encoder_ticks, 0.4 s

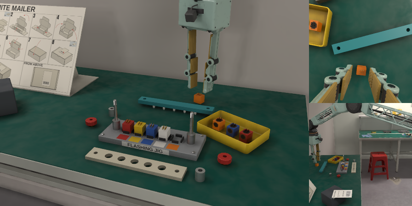R joints 25 69 46 0 65 -2, 994 -452 68, -1 0 -100, 38 92 0, 43. Torso joints 157. Camera 109 -652 416, 84 33 -42, 36 -93 -1
2333,2838,2575,2045,2786,2021,43,157

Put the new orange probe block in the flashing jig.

2334,2836,2585,2048,2769,2002,43,157
